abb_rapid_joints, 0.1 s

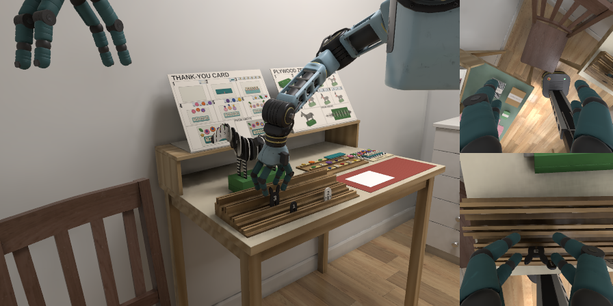R joints 70 45 -111 106 -127 64 17, 412 -191 83, 14 -9 -99, -52 -85 0, 48, tips 19 -32 131, 19 32 131, -19 32 131, -19 -32 131. L joints 120 57 -107 89 -74 99 -59, 497 320 447, 0 0 -100, 0 -100 0, 112, tips 19 66 131, 19 -66 131, -19 -66 131, -19 66 131. Torso joints 849. Base. Camera 107 634 427, 45 -85 -26, -89 -45 -4
T_ROB_R: MoveAbsJ [70.4,44.9,-111.2,106.3,-126.5,64.3,17.2], vmax, fine, tool0;
T_ROB_R: g_MoveTo 47.8;
T_ROB_R: Set_thumb [18.6,-31.7,130.8];
T_ROB_R: Set_index [18.6,32.3,130.8];
T_ROB_R: Set_middle [-18.6,31.6,131.0];
T_ROB_R: Set_ring [-18.6,-31.8,131.3];
T_ROB_L: MoveAbsJ [119.8,56.9,-107.0,89.2,-74.2,98.5,-58.9], vmax, fine, tool0;
T_ROB_L: g_MoveTo 111.7;
T_ROB_L: Set_thumb [18.6,66.1,131.0];
T_ROB_L: Set_index [18.6,-66.1,131.0];
T_ROB_L: Set_middle [-18.6,-66.1,131.0];
T_ROB_L: Set_ring [-18.6,66.1,131.0];
Set_torso [848.9];
Set_base [0.0,0.0,0.0];

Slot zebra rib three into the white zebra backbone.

T_ROB_R: MoveAbsJ [68.4,43.5,-111.7,103.7,-128.0,62.4,17.5], vmax, fine, tool0;
T_ROB_R: g_MoveTo 47.5;
T_ROB_R: Set_thumb [18.6,-31.9,130.9];
T_ROB_R: Set_middle [-18.6,32.0,131.1];
T_ROB_R: Set_ring [-18.6,-32.0,131.0];
Set_base [0.0,0.1,0.0];
